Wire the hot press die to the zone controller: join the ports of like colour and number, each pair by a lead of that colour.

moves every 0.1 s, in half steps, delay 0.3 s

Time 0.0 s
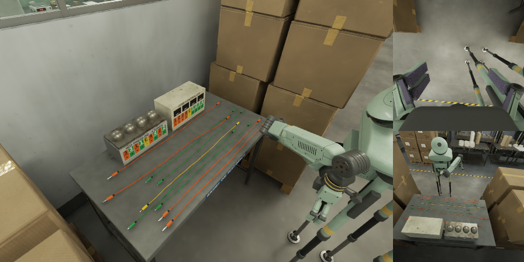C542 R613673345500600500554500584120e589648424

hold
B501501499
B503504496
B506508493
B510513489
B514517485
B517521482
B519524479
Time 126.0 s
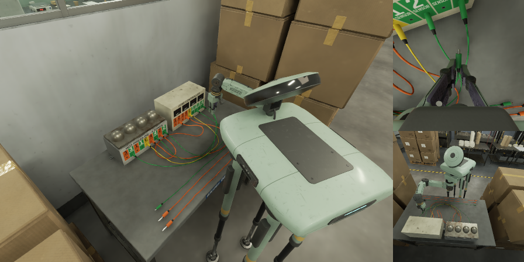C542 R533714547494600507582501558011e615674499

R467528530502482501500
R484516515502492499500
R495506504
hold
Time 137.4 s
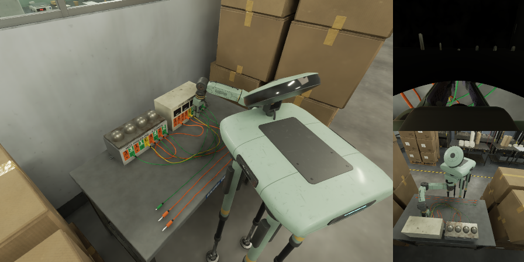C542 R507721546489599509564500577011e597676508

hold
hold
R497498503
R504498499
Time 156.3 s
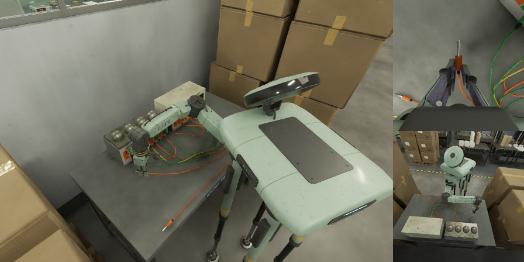C542 R438714414495600500513500599013e503660480

R505506580502536499500
R500516577502538499500
R489526570500536500500
R480532554500528500500
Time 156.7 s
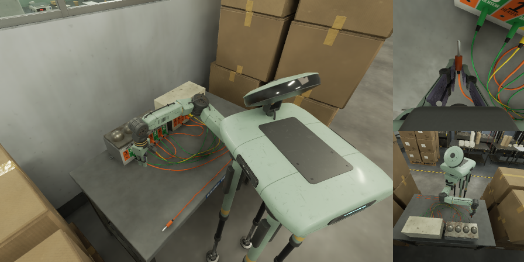C542 R436714430495600502539500592013e508662487

R479528533500518500500
R486518515502510499500
hold
hold
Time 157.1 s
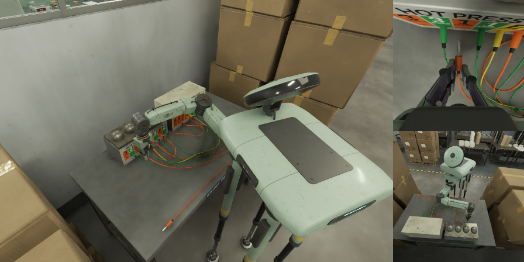C542 R434719445496600503561500580013e512666492

hold
hold
hold
R496498501
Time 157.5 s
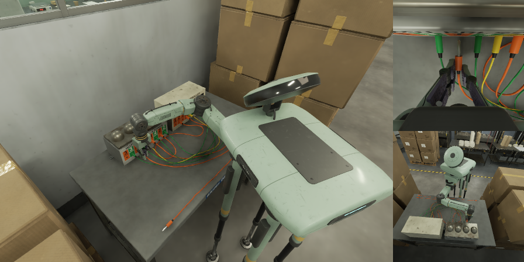C542 R432721447497600504564499577013e511667491

R492498507
R483500513e496496495
R477500519
R473500522
R475500522
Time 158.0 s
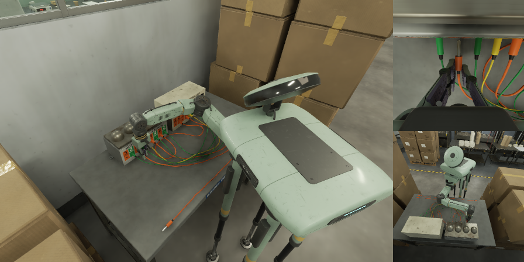C542 R431721448497600504564499577013e511667491

R477500521
R477500521
R473500522
R477500519
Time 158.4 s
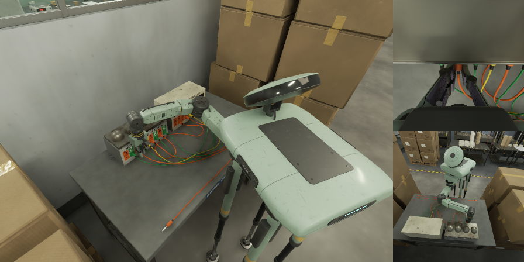C542 R427721451498600503564499577013e509667489

R484500515
hold
hold
R495500506
